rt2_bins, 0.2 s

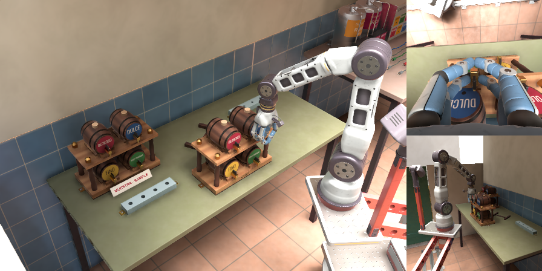R 586 -178 241, 0 2 -100, 83 55 1, 0, tips 19 -6 146, 18 7 146, -18 14 146, -18 -14 146. Base. Camera 925 1134 1329, -5 -78 -63, -100 6 0

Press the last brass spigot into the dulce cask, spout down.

0 119 114 122 128 127 133 255 128 128 128 128 128 128 128 128 128 128 128 128 128 128 128
